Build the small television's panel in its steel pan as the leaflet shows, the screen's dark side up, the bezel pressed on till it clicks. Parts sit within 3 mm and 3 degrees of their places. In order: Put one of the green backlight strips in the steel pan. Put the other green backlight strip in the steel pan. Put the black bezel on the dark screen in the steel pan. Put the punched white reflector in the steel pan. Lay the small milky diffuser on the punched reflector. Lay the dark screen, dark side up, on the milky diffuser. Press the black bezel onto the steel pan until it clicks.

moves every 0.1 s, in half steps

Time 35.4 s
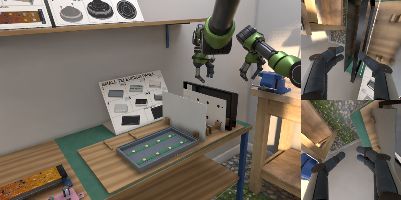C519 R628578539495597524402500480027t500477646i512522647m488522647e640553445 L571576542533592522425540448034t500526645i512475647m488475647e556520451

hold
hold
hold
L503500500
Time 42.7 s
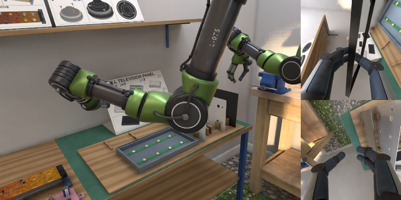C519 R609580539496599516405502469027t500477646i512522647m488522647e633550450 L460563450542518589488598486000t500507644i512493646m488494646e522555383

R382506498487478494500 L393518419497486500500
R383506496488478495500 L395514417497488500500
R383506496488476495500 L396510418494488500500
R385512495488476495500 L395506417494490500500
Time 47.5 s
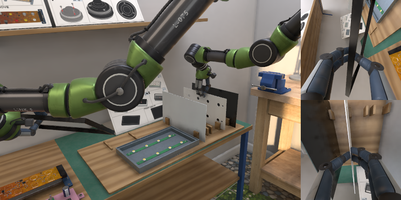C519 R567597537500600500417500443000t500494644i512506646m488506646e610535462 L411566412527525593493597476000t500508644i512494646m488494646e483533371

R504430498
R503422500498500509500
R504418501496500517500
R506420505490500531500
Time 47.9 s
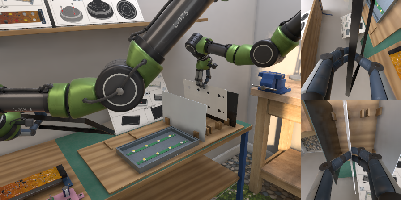C519 R567584537495600499418496444000t500494644i512506646m488506646e611536462 L411566412527525593493597476000t500508644i512494646m488494646e483533371

R508422506486500538500
R509426511484500544500
R509426511486500545500
R508428509487500547500
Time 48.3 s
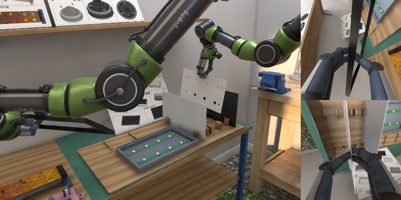C519 R567571539472595491421472445000t500494644i512506646m488506646e616536465 L411566412527525593493597476000t500508644i512494646m488494646e483533371

R506428505487500547500
R503430500487500547500
R501434493487502547500
R496440483487506547500
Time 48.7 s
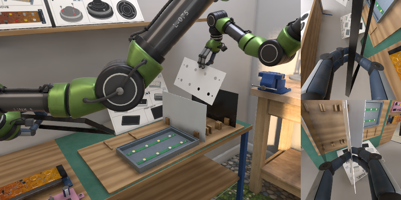C519 R566558539447583484433447448000t500494644i512506646m488506646e622536469 L411566412527525593493597476000t500508644i512494646m488494646e483533371

R489448473487510547500t500527482i500476486m500476486 Lt500475486
R475458458487516544500
R459470443485522540500
R440490429484530531500
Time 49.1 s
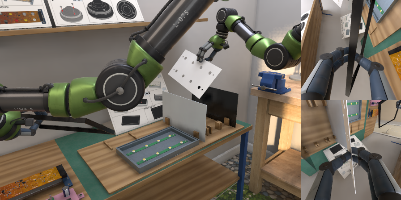C519 R562550533426565485445428459000t500494644i512506646m488506646e627541465 L411566412527525593493597476000t500508644i512494646m488494646e483533371

R423506420484536523500
R412524416484540513500
R407534414486544504500
R408544417487546500500
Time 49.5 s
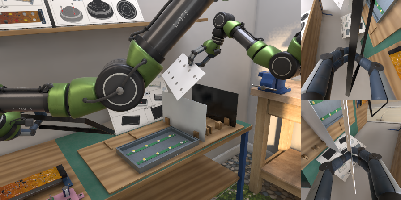C519 R549552521418557495446420476000t500494644i512506646m488506646e626547453 L411566412527525593493597476000t500508644i512494646m488494646e483533371

R409548421490546497500
R411550425490546497500
R414550428490546497500
R416554429488546495500
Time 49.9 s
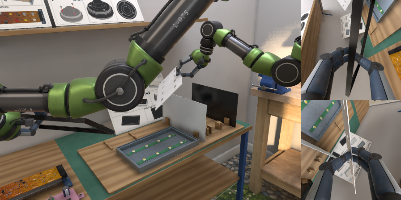C519 R530562507421559517440420500000t500494644i512506646m488506646e621549443 L411566412527525593493597476000t500508644i512494646m488494646e483533371

R419556429488546495500
R423562427488546498500
R429564422492546501500
R440570416493548502500
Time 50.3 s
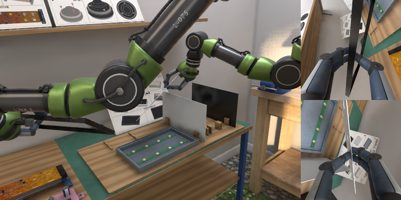C519 R516573495430563534441422522000t500494644i512506646m488506646e616549436 L411566412527525593493597476000t500508644i512494646m488494646e483533371

R451574409497548503500
R463578407500546506500
R473580407504546508500
R485576415505542509500
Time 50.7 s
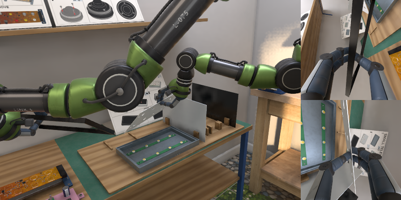C519 R508587479441561552452421538000t500494644i512506646m488506646e614550428 L411566412527525593493597476000t500508644i512494646m488494646e484533371

R493570424505540512500t500526483
R500562440505534509500
R504552454505528509500 Li500525484m500527483
R505532473
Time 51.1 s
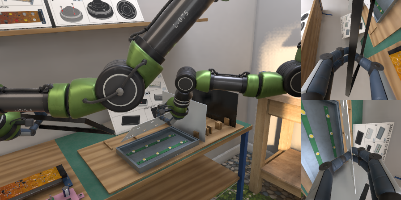C519 R507597469450557565464418544000t500494644i512506646m488506646e614551422 L411566412527525593493597476000t500508644i512494646m488494646e484533371

R504516485502508504500
hold
hold
hold
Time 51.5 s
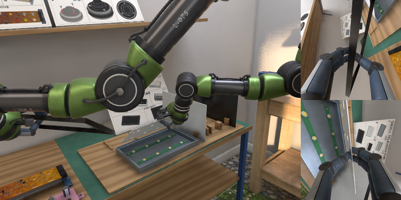C519 R508600467452555569469416545000t500494644i512506646m488506646e614551422 L411566412527525593493597476000t500508644i512494646m488494646e484533371

R499510502
R496524505
R496532505
R499534502
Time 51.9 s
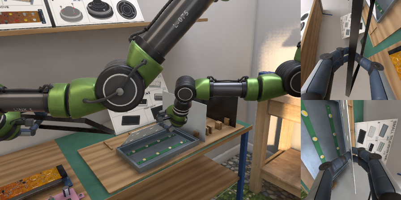C519 R507604468452555569469416545000t500494644i512506646m488506646e613550422 L411566412527525593493597476000t500508644i512494646m488494646e484533371

R501532498499498502500
R504530498
R504526498
R504520498
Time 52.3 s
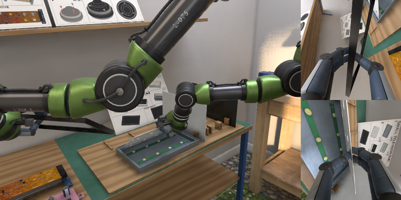C519 R507610468451555568469416545000t500494644i512506646m488506646e613550422 L411566412527525593493597476000t500508644i512494646m488494646e484533371

Rt500526484i500475485m500475485
R503504500
Lt500476487
hold
hold
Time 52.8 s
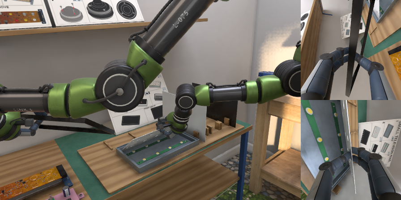C519 R507611468451555568469416545000t500494644i512506646m488506646e612550422 L411566412527525593493597476000t500508644i512494646m488494646e484533371

R505506494494500495500t500520489i500481490m500481490
R509516489486500491500t500507497i500493497m500493497
R510524488480500486500t500499500i500501500m500501500
R509528489479500485500t500498500i500502500m500502500
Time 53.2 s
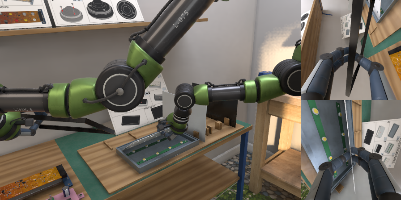C519 R508613466454561565465421550000t500493645i512507646m488507646e611549423 L411566412527525593493597476000t500508644i512494646m488494646e484533371

R506530492479500485500t500497500i500503500m500503500
R505530497479500485500t500497500i500504500m500504500
R504530498479500485500t500487500i500513500m500513500
R503532500479500485500t500478500i500520500m500520500
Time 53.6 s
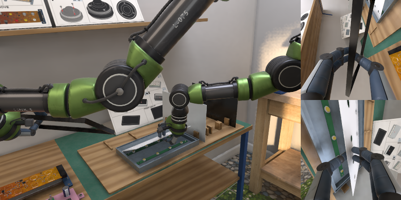C519 R508619465460572556458431559007t500487645i512512646m488512646e606546425 L411566412527525593493597476000t500508644i512494646m488494646e483533371

R502532501480500486500i500518500m500518500
R502528501480500486500t500489500
R508510491
R515490482
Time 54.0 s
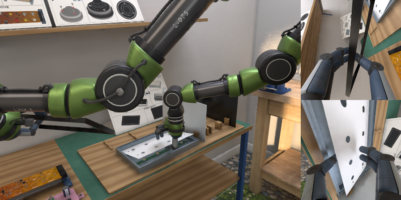C519 R508624465466580548453441566042t500469645i512528646m488529646e599542429 L411566412527525593493597476000t500508644i512494646m488494646e484533371

R519490477
R517498480
R514504483
R513502485
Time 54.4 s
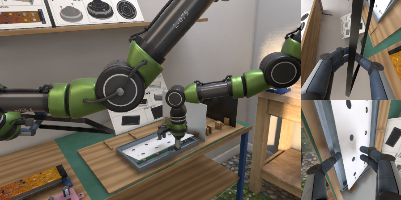C519 R511624462467582547453442567043t500469645i512530646m488530646e602544427 L411566412527525593493597476000t500508644i512494646m488494646e484533371

R513496485
R513494482
R519488474
R523484470
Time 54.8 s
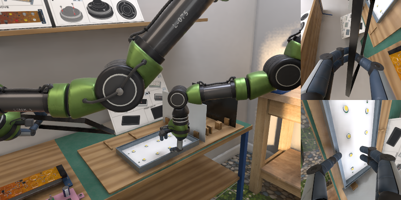C519 R513623459467582547453442567043t500469645i512530646m488530646e606546425 L411566412527525593493597476000t500508644i512494646m488494646e484533371

R521484475
hold
hold
hold
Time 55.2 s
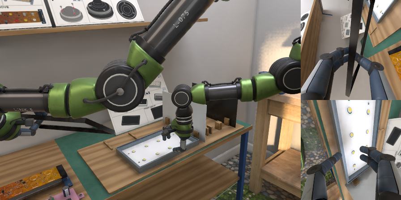C519 R515622456467582547453442567043t500469645i512530646m488530646e609548424 L411566412527525593493597476000t500508644i512494646m488494646e484533371

hold
hold
R500488513496488492500t500503500i500496500m500496500
R497476529493476484500t500504500
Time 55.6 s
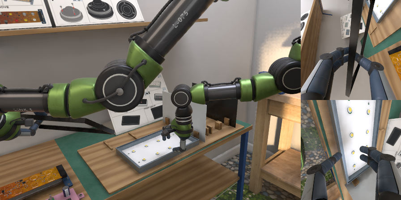C519 R515622456467582547453442567043t500469645i512530646m488530646e608548424 L411566412527525593493597476000t500508644i512494646m488494646e484533371

R491468548491464479500i500496500m500496500
R494466557492462478500t500504500i500496500m500496500
R497462563494460479500t500504500i500496500m500496500
R501460564495460481500
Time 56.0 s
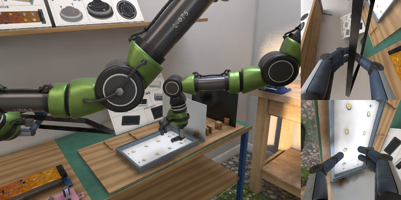C519 R514616465468588535431453555032t500474645i512524646m488524646e601543430 L411566412527525593493597476000t500508644i512494646m488494646e483533371

R505458562497458482500t500507498i500495499m500495499
R508456562499458483500t500501500i500499500m500499500
R510456560499458483500t500507499i500495499m500495499
R511456559499458483500t500497502i500501501m500501501
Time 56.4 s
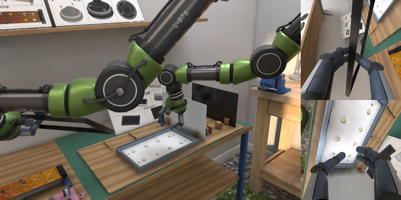C519 R514609476470592525415462536025t500479644i512521646m488521646e596538437 L411566412527525593493597476000t500508644i512494646m488494646e484533371

R512458557500458482500t500505499i500495499m500495499
R511456559500458484500t500497501i500502501m500502501
R512456560500458484500
R515454560500458484500
